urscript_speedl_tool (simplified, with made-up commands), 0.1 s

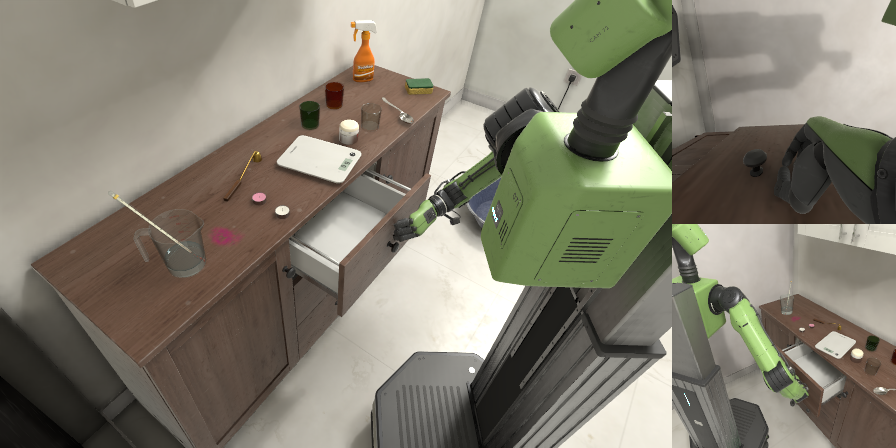R 184 925 869, -83 55 9, -29 -29 -91, 0, tips 18 38 107, 19 56 108, 7 43 74, -10 40 66. Camera 1625, 1 71 70, 100 -2 0

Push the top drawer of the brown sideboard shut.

speedl(in_tool([-0.116, -0.051, 0.142, 0.16, -0.07, 0.00]), a=5)
rq_move(254)
set_thumb([0.000, 0.000, 0.000])
set_index([0.000, 0.000, 0.000])
set_middle([0.000, 0.000, 0.000])
set_ring([0.000, 0.000, 0.000])
